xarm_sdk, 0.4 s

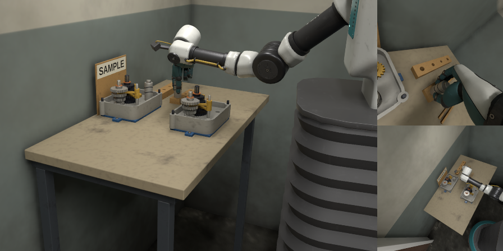R 565 -522 851, 0 0 -100, 36 -93 0, 20, tips 16 29 124, 24 64 125, 6 64 125, -10 41 57, -22 42 52. Base. Camera 186 857 1261, 22 -91 -36, -97 -25 4
arm.set_servo_cartesian([564.8, -521.6, 851.4, -179.8, -0.1, 21.2])
arm.set_gripper_position(178)
arm.move_thumb(15.7, 28.8, 124.1)
arm.move_index(23.8, 63.9, 125.5)
arm.move_middle(5.7, 63.8, 124.8)
arm.move_ring(-9.9, 41.5, 56.9)
arm.move_little(-21.7, 41.8, 51.5)
base.move(0.0, 0.0, 0.0)

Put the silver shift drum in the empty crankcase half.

arm.set_servo_cartesian([564.5, -522.4, 876.7, -179.8, -0.1, 21.2])
arm.set_gripper_position(48)
arm.move_thumb(17.2, 50.1, 116.9)
arm.move_index(21.8, 52.8, 121.5)
arm.move_middle(6.1, 54.1, 120.9)
arm.move_ring(-10.0, 42.0, 56.4)
arm.move_little(-21.5, 41.7, 51.0)
